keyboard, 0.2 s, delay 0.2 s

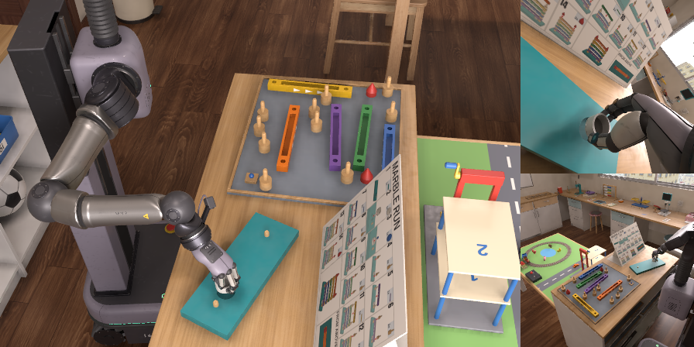R -115 1076 744, 0 100 0, 76 0 -65, 33, tips 15 16 105, 18 62 106, 3 61 107, -9 34 55. Base. Camera 1961, -2 71 70, 100 3 0

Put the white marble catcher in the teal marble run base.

> f2 x14
